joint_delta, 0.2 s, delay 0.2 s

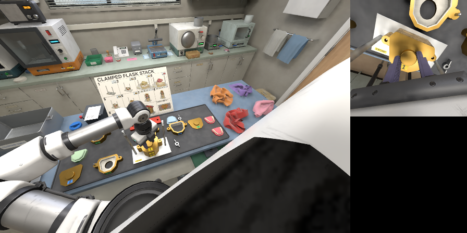R joints -52 95 90 139 87 86 -107, 545 -95 87, 0 0 -100, 35 -94 0, 35. Torso joints 671. Base. Camera 235 -44 610, 55 -37 -75, -56 -83 0

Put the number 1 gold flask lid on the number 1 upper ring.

R500500500500500500500512
